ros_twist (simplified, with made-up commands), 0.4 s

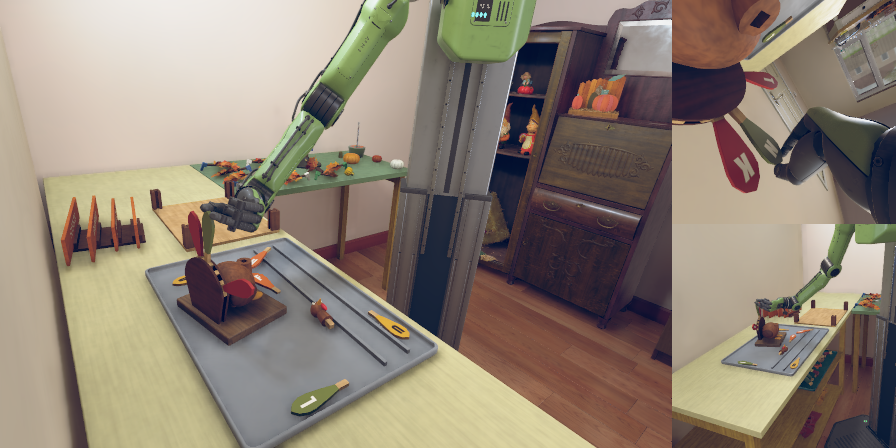R 463 -465 248, 83 -42 36, 50 85 -16, 4, tips 14 33 124, 16 61 125, 6 43 74, -10 40 66. Base. Camera 1057 -160 495, -92 -13 -37, -16 98 6

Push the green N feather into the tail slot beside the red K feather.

twist: {linear: {x: -0.003, y: -0.003, z: -0.027}, angular: {x: 0.09, y: 0.14, z: -0.03}}
gripper: {position: 0.000}
thumb: {thumb_x: 0.003, thumb_y: 0.024, thumb_z: -0.007}
index: {index_x: 0.003, index_y: -0.024, index_z: -0.009}
middle: {middle_x: 0.001, middle_y: 0.001, middle_z: -0.013}
ring: {ring_x: 0.000, ring_y: 0.000, ring_z: -0.012}
cmd_vel: {linear: {x: 0.000, y: 0.000}, angular: {z: 0.000}}
